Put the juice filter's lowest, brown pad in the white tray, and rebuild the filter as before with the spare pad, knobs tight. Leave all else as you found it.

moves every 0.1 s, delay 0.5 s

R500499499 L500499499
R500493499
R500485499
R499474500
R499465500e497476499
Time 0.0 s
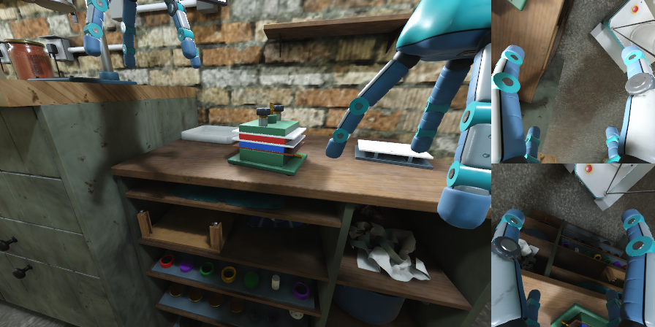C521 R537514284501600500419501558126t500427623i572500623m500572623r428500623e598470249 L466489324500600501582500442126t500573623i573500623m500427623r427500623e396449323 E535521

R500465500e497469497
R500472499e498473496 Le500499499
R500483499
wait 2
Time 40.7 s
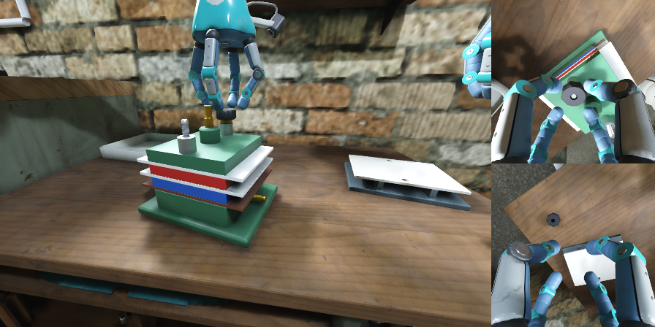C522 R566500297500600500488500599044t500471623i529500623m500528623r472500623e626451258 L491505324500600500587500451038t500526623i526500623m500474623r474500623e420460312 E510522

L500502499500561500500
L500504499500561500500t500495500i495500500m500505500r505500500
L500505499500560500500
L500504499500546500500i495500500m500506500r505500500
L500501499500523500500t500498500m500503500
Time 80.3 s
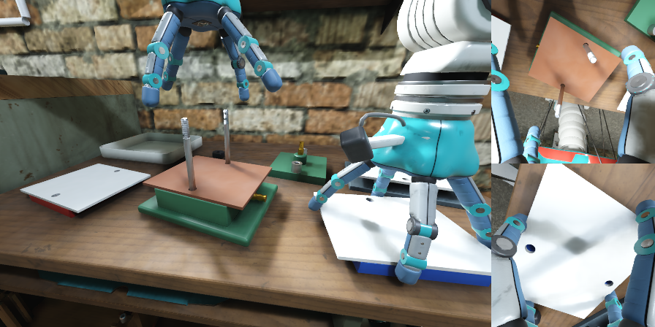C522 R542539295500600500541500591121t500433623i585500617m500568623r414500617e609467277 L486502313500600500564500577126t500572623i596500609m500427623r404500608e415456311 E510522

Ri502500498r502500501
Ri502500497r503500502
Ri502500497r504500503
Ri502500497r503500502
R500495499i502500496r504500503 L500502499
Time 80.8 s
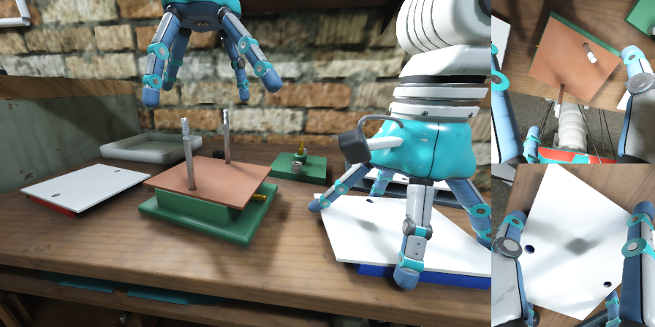C522 R542539295500600500541500591126t500429624i582500619m500571624r413500616e609466277 L486502313500600500564500577126t500572623i596500609m500427623r404500608e415456311 E510522

R500486499 L500510499
R502478502500499500500i500500498 L500521499
R507476508500498500500t500499500i506500496m500501499r495500497 L500532499
R514480517500496500500i508500496 L500539499501501500500
R522489528500493499500r490500492e509493492 L499542500
R530496537500490499500i505500497m500501500r491500493 L499537500
R535499544500489500500i505500496m500501500 L500529499
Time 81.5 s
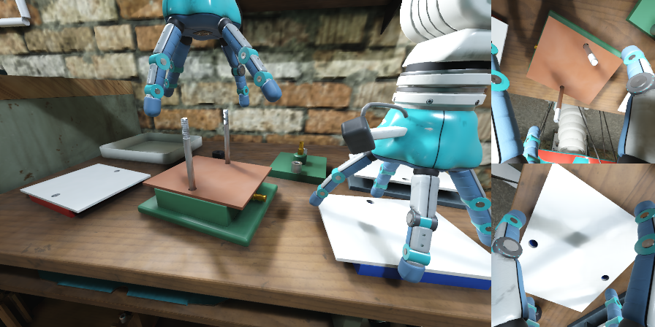C522 R543534295500600500540500592126t500429623i583500616m500571624r416500619e610464276 L486507313500600500564500577126t500572623i596500609m500427623r404500608e415459311 E510522

R537500545500488500500r494500495 L500519499t500492500m500507500
R537499545501488500500i503500497 L500509499t500488500m500512500
R531499538501490500500r498500498 L500502499t500489500m500508500
R522498527501492499500 Lt500498501m500504502
R513498515501495499500 Lt500494503i498500502m500514505r504500503
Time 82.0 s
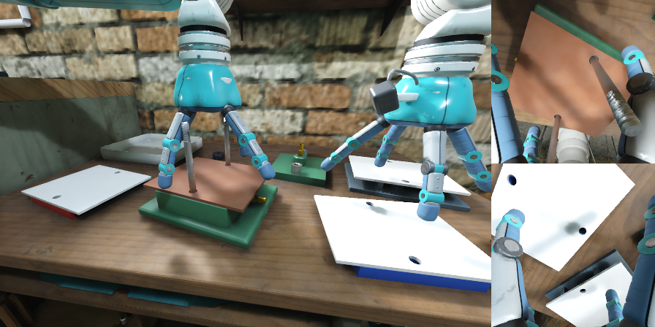C522 R556530312500600499527501596126t500428624i593500611m500572623r408500612e614463273 L487528313500600500564500577126t500572623i596500609m500427623r404500608e415470312 E510522

R506498506r498500498 Lt500488504i495500504m500524506r505500504
L500495499t500486503i493500505m500525505r505500504
R499499499500500500500 L500489499t500484502i494500504m500525503r505500504
L500478500i495500504r505500504
L500466500i494500504r506500504
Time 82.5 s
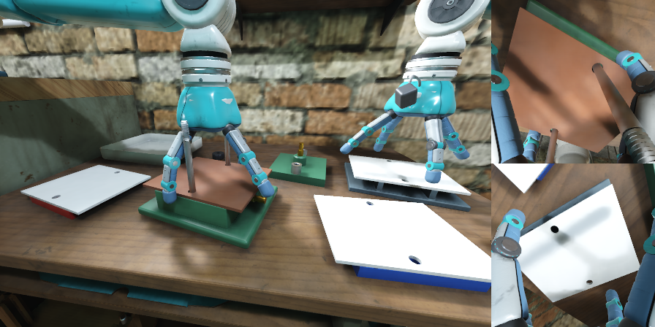C522 R570530329500600500511500599126t500428624i596500608m500573623r406500610e614466273 L487531313500600500564500577122t500566623i596500609m500431623r404500609e415472312 E510522

L500460499r506500504
L500459499i494500504r506500504
L500462500i494500503r506500503
L500470500i494500503r506500503
L500479499
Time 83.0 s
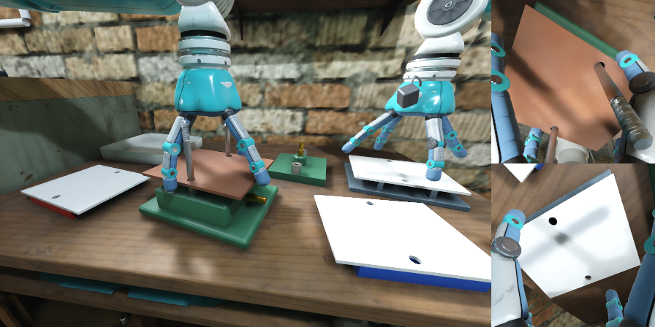C522 R570530330500600500511500599126t500428624i596500608m500573623r406500610e614466273 L486522313500600500564500577119t500566624i587500616m500434624r412500615e415467312 E510522

L500489499i494500503r506500503
hold
hold
hold
hold
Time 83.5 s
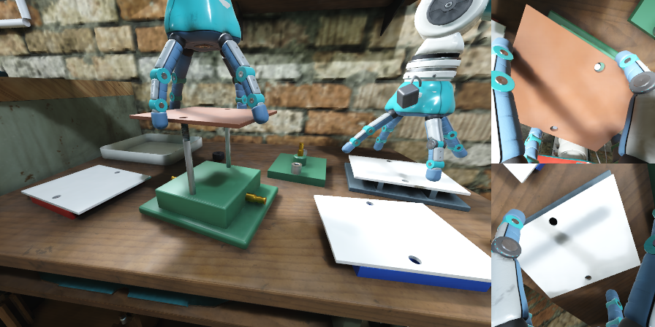C522 R570530330500600500511500599126t500428624i596500608m500573623r405500610e614466273 L486506313500600500564500577119t500566624i582500618m500434624r417500618e415458311 E510522

R500504499 L493499508500499500500
R500510499 L484499519e485498496
R500513500e499503501 L473499532500498500500
R500512500t500504500m500496500 L465498542500497500500
R500507500t500511500m500488500 L459499549500496500500
R500505499t500511500r499500499 L457500551500497500500
Rt500506501m500499501 L458500551500497500500
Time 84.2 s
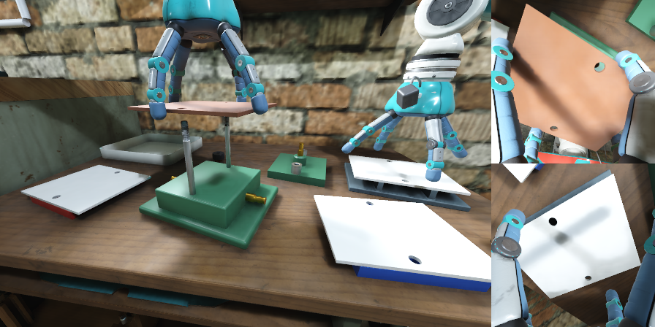C522 R570531330500600500511500599126t500428624i596500608m500573623r405500610e614467274 L484505315500600500564500577119t500566624i582500618m500434624r417500618e412458310 E510522

Rt500505503i499500501m500490504r501500500 L457500551501497501500
Rt500511504i497500503m500478506r503500502 L457504551501496501500
Rt500512503i495500504m500473505r505500504 L458509551501496500500
R500498499t500515502i495500504m500475503r504500503 L461519547501497500500
R500494499t500516502i495500504r503500502 L464527543500497501500
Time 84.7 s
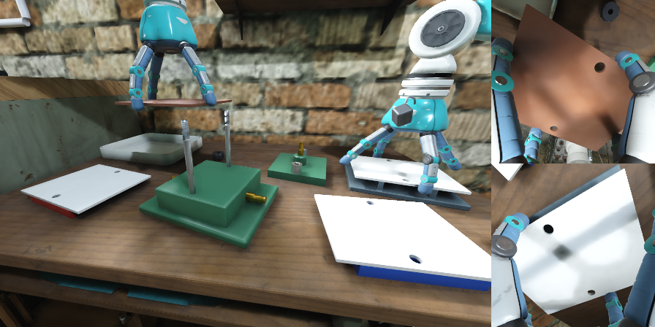C522 R571536330500600500511500599122t500433623i596500608m500568622r405500610e614468274 L465505340500600500560500580119t500566624i582500618m500434624r417500618e400460307 E510522

R499484499i495500504r502500501 L473537533500497501500
R497473499i494500504 L482541522501497500500
R489460497 L491534511
R480451495i494500504r498500499 L497523503501499500500
R468452493i494500503 L500511499
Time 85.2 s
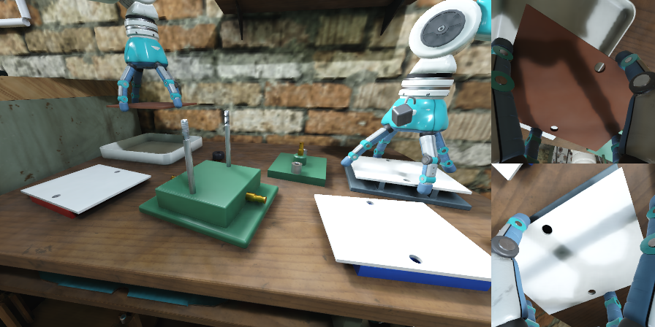C522 R571536330500600500511500599119t500433624i591500612m500566624r413500616e614467274 L442511367500600500554500584119t500566624i582500618m500434624r417500618e403465309 E510522

R457461490e479479509
R449471489i494500503e471483514
R444480488e467487515
R442488488e462490516
R441492487500501500500
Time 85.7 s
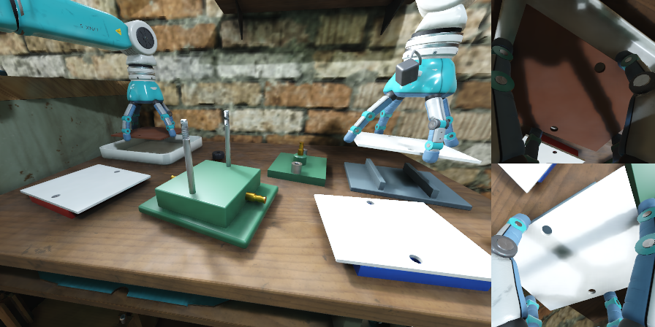C522 R564517329500600500511500599119t500434624i585500617m500566624r417500619e610458275 L435529376500600500551500586119t500566624i582500618m500434624r417500618e406474310 E510522

R441495487
R441498487
R440499487
R441499487
R443499487e451500503
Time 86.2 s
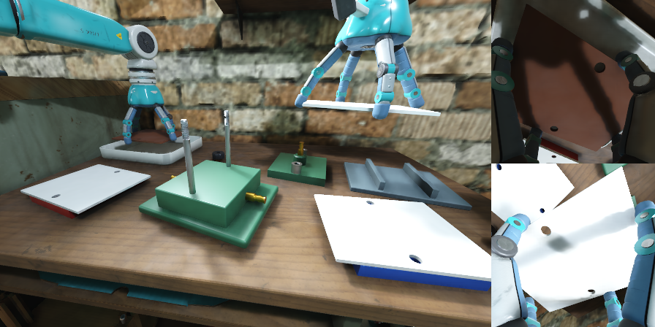C522 R535506323500600500511500599119t500434624i583500618m500566624r415500618e592451282 L436529376500600500551500586119t500566624i582500618m500434624r417500618e406473310 E510522

R449498489500501500500e453498499
R461498492
R474499494
R488499496
R496498498
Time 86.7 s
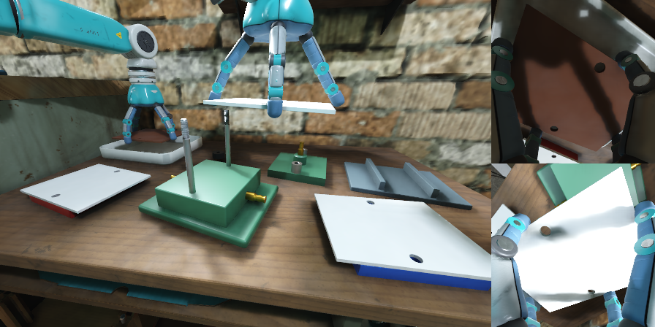C522 R503505316500600500511500599119t500434624i583500618m500566624r415500618e566451287 L436529376500600500551500586119t500566624i582500618m500434624r417500618e406473310 E510522

hold
hold
R500500499500502501500 L498506502
R499502500500504501500 L496514503
R500503500 L497519502
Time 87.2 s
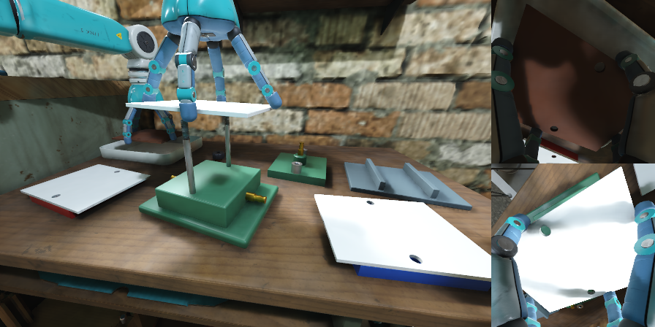C522 R488505313501600500512500599119t500434624i583500618m500566624r415500618e554451286 L436529376500600500551500586119t500566624i582500618m500434624r417500618e406474310 E510522

R500504499 L499518500t500488502i496500502m500517503r504500502
R500505499 L500511499t500496501i499500501m500506502r501500501
R500506499 L500503499t500501500i500500501m500499500r501500500
Lt500502500i499500500m500498500r501500500
R500500499 L500496499t500503500i501500499m500497500
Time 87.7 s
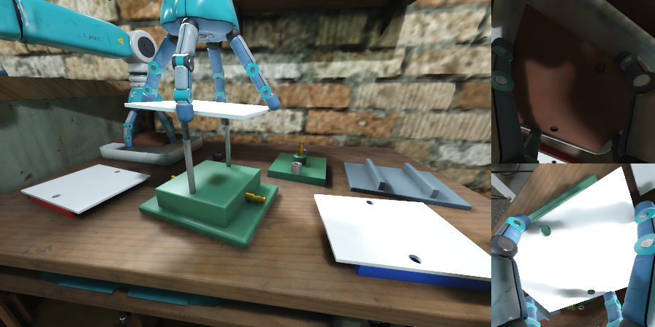C522 R487506314500600500516500599119t500434624i583500618m500566624r415500618e554452286 L435534377500600500550500586119t500566624i582500618m500434624r417500618e407476311 E510522

L500485499
L500471499t500503500i504500497r496500498
L499453496500501501500i512500491m500499500r494500497
L498442491500502501500t500502500i511500492m500499500r490500494
L495438483500504500500i510500492m500499500r491500494
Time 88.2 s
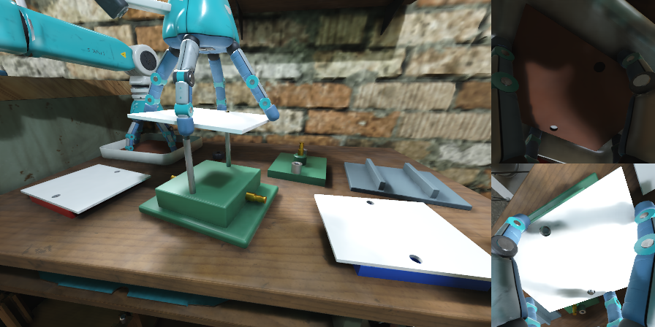C522 R487509314500600500516500599119t500434624i583500618m500566624r415500618e554453287 L435538377500600500550500586124t500568623i583500619m500431624r417500617e407478311 E510522

L493443475500505499500r493500495
L490455467500507499500
L489470462499508500500r498500498
L491484467499507500500
L494493477499505500500i504500497
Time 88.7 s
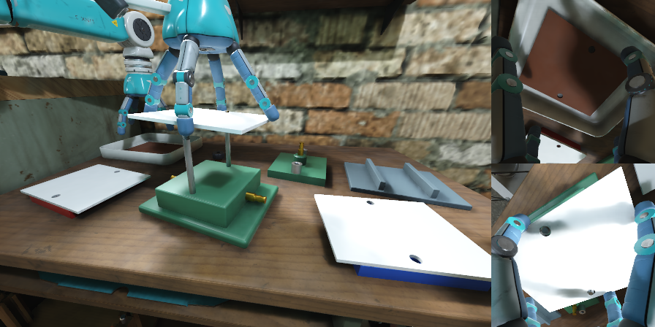C522 R487509314500600500516500599119t500434624i583500618m500566624r415500618e554453287 L434517375499600500552500585126t500572623i586500616m500428624r410500613e402466308 E510522

L497498488r498500498
L499499496500501500500i504500497r497500497
L500499499i503500497
Li503500497
R500501499m500478503 L500499498i503500497r498500498
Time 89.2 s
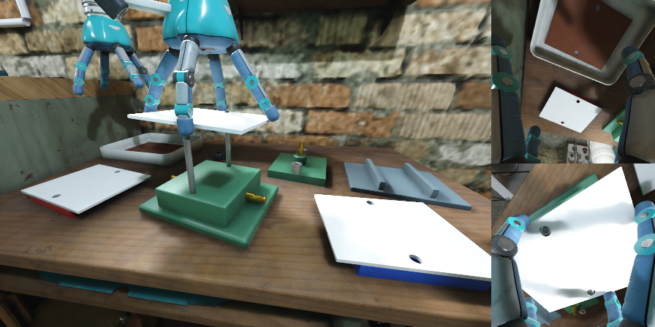C522 R487509314500600500516500599119t500434624i583500618m500566624r415500618e554453287 L429500358500600500563500578126t500572623i588500615m500428624r406500610e387459300 E510522

R500511499 L501505492
R500523499 L501513485i504500497
R499531499 L502523474
R499534499e498517503 L504531464500500499500
R500532498e499516502 L504538457i503500497e479506482
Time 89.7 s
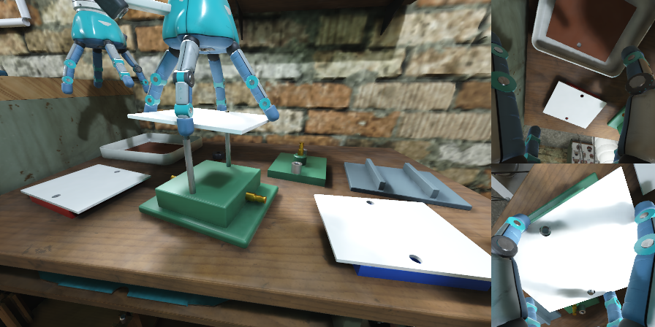C522 R487509314500600500516500599119t500434624i583500618m500566624r415500618e554453287 L428500356499600500564500577126t500572623i591500613m500428624r406500610e386459299 E510522

R500526499t500512503i497500502m500484503e498514502 L504539456i503500497
R500516499t500504501i499500501m500495501 L505538456
R500507499t500499500i499500500m500501500 L504536459i502500498
Rt500498500i499500500m500502501 L503527469
R500497499t500497500m500502501 L502517480
